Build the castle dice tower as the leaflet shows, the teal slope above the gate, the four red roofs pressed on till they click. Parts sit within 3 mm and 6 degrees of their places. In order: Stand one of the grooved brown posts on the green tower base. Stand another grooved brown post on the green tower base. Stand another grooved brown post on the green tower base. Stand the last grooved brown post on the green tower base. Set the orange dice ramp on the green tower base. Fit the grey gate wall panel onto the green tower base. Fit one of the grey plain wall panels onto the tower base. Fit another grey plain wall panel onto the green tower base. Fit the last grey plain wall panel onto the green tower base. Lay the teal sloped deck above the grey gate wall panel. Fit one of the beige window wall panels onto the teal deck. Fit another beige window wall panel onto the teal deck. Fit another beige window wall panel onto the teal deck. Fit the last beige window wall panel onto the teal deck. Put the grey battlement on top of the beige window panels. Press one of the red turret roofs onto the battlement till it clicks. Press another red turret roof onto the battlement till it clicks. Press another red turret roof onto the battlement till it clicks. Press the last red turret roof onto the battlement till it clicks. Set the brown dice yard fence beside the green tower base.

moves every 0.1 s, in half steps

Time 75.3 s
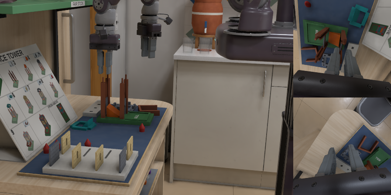C514 R499564676499600501564501423032e539451662 L463570611500600499401500514021e507465587

L490498399500500500500
L489500386
L490500383
L490502383498502501500
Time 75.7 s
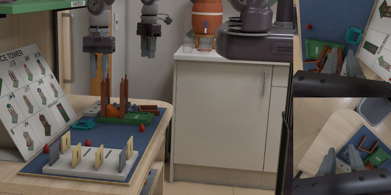C514 R498564676499600501564501423032e539451662 L460570592500600500401500514023e505461574

L490500383
L490500383
L489500382
L488502384
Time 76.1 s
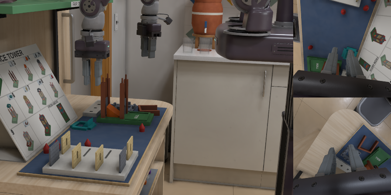C514 R499564676499600501564501423032e539451662 L457571565500600500401500515023e503460561

L488504384498502501500
L484510385
Re500502500 L480516387e480526433
Re502502499 L473528391e474540436
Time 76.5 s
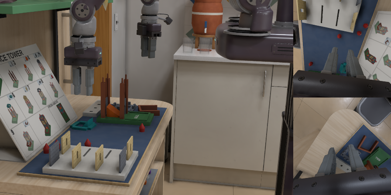C514 R499564676499600501564501423032e539451662 L455572545500600500401500516023e501464547

L466536395
L464544398498502501500
L462546404
L464550410
